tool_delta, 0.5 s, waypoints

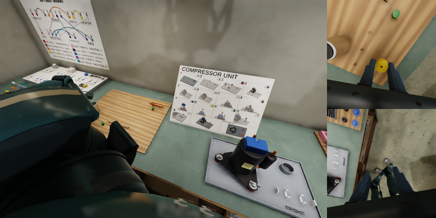R 470 276 -105, 0 100 -1, 12 -1 -99, 48. L -424 504 506, 0 100 1, -10 1 -100, 27. Base. Head 48 41. Camera 554, 0 66 75, 100 0 0

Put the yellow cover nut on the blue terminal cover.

R500500500 L674536431500500440473 B500500500
